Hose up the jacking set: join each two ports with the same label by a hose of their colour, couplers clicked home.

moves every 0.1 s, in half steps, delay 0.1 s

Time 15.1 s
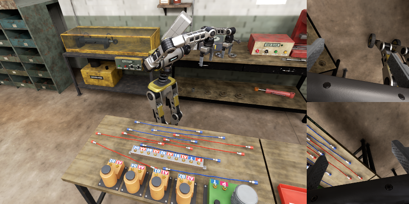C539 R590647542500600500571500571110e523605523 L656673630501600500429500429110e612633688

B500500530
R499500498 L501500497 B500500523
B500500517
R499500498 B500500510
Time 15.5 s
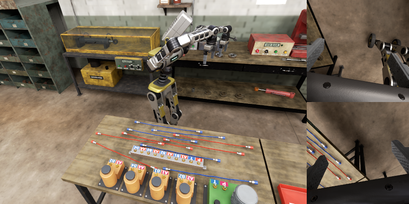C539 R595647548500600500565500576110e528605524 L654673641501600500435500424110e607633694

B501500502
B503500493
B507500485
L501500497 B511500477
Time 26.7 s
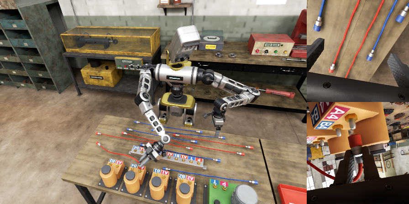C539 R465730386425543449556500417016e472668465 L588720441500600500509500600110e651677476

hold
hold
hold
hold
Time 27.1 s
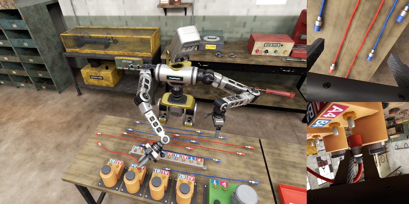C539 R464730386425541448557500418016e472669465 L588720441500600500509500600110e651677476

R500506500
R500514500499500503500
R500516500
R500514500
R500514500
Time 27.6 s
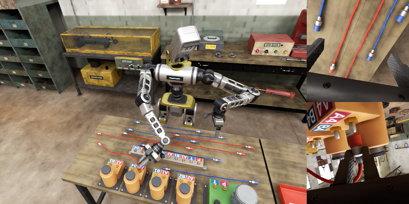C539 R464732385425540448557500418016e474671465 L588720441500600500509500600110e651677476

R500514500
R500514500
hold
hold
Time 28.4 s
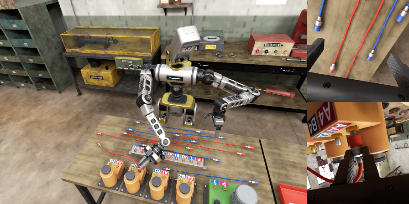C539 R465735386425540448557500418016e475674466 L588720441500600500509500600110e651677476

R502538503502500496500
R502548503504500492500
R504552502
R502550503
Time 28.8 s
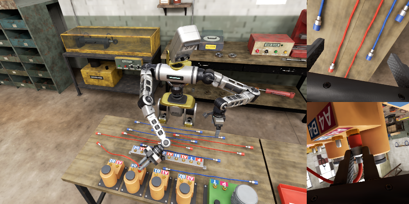C539 R465736386424538448556499417016e477678467 L589720442500600499509501600110e651677476

R501532502507496493500
R497514499506498494500
R497508499504498495500
R499504498
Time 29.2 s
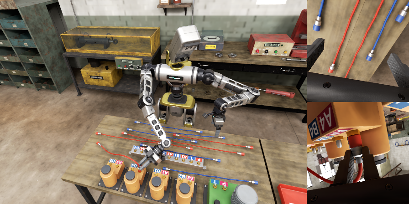C539 R465737386424538448556500417016e476677467 L589721441500600500509500600110e651677476

hold
hold
hold
R499502498502498499513
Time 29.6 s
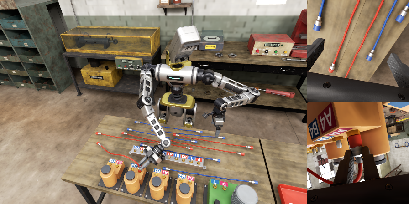C539 R465737386424539448557500418016e475676467 L588720441500600500509500600110e651677476

R500500500
L500500500
hold
hold
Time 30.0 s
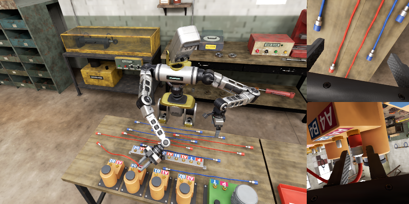C539 R465737386425540447557500418029e474676466 L588720441500600500509500600110e651677476

hold
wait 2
R503488519502506496500
R499480542504514492500
R470480563508524487500
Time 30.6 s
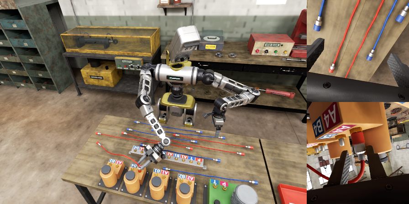C539 R465735389424542450555500416029e473674466 L589720441500600500509500600110e651677476

R435490579509536482500
R416498580509540477500
R409504576510540476500
R405506571509540477500
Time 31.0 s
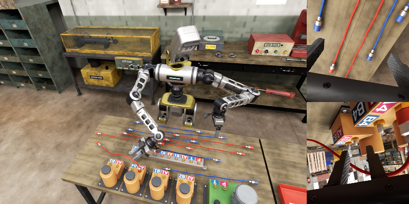C539 R449733406422557476529500404029e453666469 L588720441500600500509500600110e651677476

R404510569506540477500
R402512566503540476500
R403512563501538476500
R404514565499538477500
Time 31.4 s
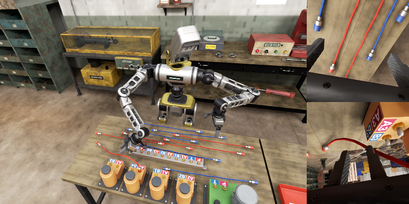C539 R427736420430571500500500400029e436664478 L588720441500600500509500600110e651677476

R405516563499540477500
R405520563496540476500
R405522563493540476500
R407526562493540476500
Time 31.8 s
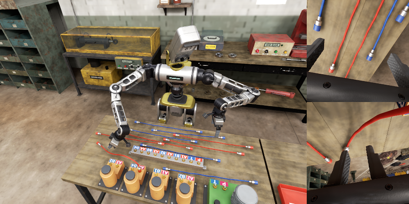C539 R407740434447583516470500405029e423664490 L588720441500600500509500600110e651677476

R411530562491540475500
R416536558487542477500
R423540554487540480500
R443536541489530483500
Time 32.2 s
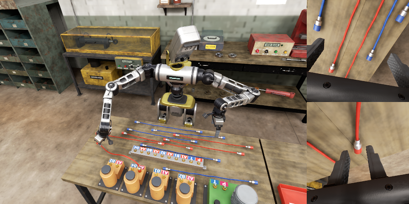C539 R388747447469592522442500418029e416668500 L588720441500600500509500600110e651677476

R465526526492520488500
R485514510495510496500
R495504503
R500500500
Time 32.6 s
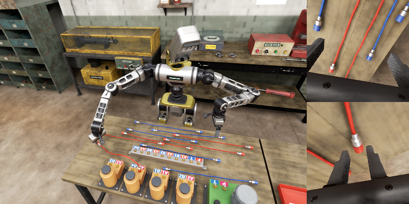C539 R383751450476595521435500424029e415670502 L588720441500600500509500600110e651677476

R500500500500500500500
R502500499
R502504499504500502500
R501520502517500518500
R499538503528500532500
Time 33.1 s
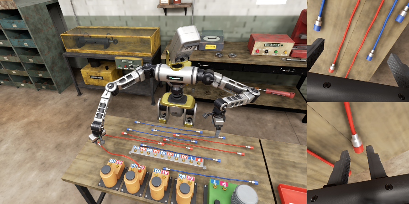C539 R383752450473593523434500425029e418672499 L588720441500600500509500600110e651677476

R502540499523498528500
R502530499513498516500
R499520503504500507500
R500512500501500502471
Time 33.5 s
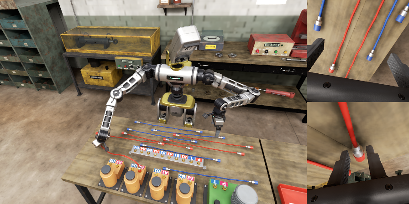C539 R383759451458584536435500424029e426679491 L588720441500600500509500600110e651677476

R500506500
hold
hold
hold
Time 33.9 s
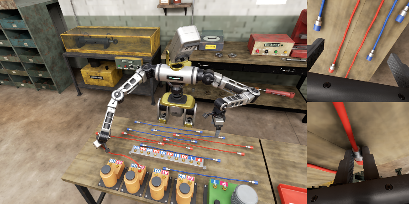C539 R383760451458583536435500424016e427679491 L589720441500600500509500600110e651677476

hold
R513486494488500486500
R528466488477498472500
R543448485465498458500
R560438482456498448500
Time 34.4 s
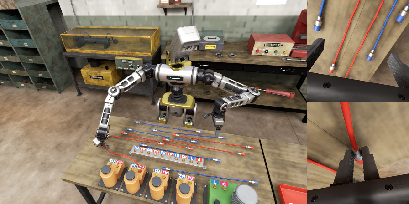C539 R389754449474594522436500423016e417672501 L588720441500600500509500600110e651677476

R572440478452498443500
R581448477452498443500
R590460476455498444500
R594470475456496445500
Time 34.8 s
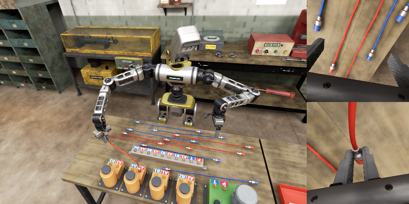C539 R406743444515598488437500422016e408668519 L588720441500600500509500600110e651677476

R601478475457496447500
R604482476458498449500
R609486475463498452500
R612490473467496457500
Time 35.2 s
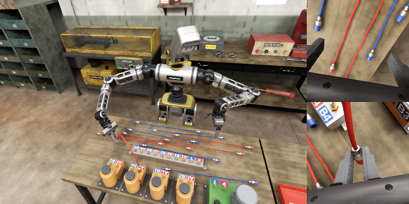C539 R429739439550578462439500421016e407672528 L588720441500600500509500600110e651677476

R615494471474496465500e508528497
R616496468479498473500e509526482
R611496461485496481500
R600496459490496485500
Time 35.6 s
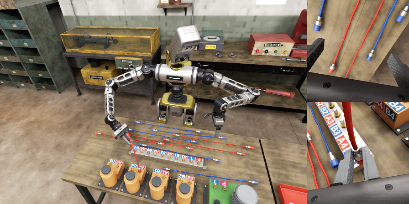C539 R454738432566559452441500419016e409678524 L588720441500600500509500600110e651677476

R575496462494498492500
R549498472498498497500
R523498484
hold
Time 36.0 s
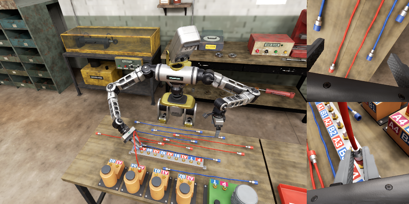C539 R466737426569555452443500418016e412682518 L588720441500600500509500600110e651677476

hold
hold
hold
hold
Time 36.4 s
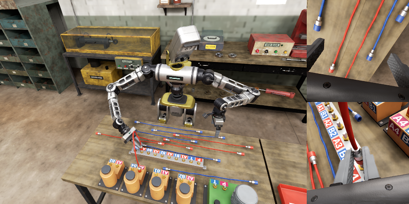C539 R466737426569555452443500418016e412682518 L588720441500600500509500600110e651677476

hold
R499510503499500498500
R498520504
R499520503499502498500
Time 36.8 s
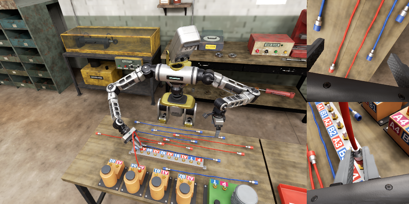C539 R465740426569554452443500418016e412683518 L588720441500600500509500600110e651677476

R500514500
R500514500
R500512500
R500508500
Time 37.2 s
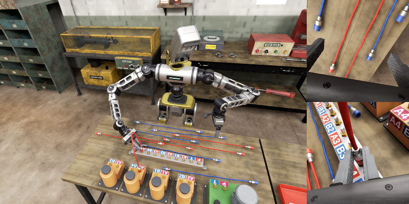C539 R465743426569554451442500418016e413685518 L588720441500600500509500600110e651677476

hold
hold
hold
R500518500501498502500
R498534501
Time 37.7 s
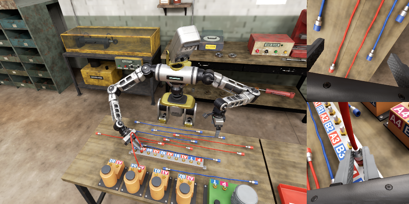C539 R465744426569554451443500418016e414686518 L588720441500600500509500600110e651677476

R497542502503500505500
R495554503506502508500
R496556505508502509500
R496554505
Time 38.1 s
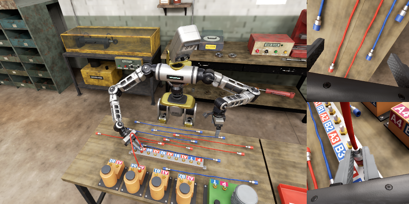C539 R465745426570552451442500418016e415688518 L589720442500600499509501600110e651677476

R497534502506500506500
R498518501502500503500
R500510500
R500508500
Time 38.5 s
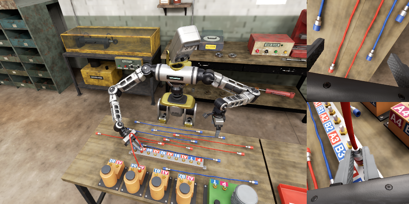C539 R465745426570552451442500418016e414687518 L589720441500600500509500600110e651677476

hold
hold
R500504500502498503513
R500500500
R502498499501500502500
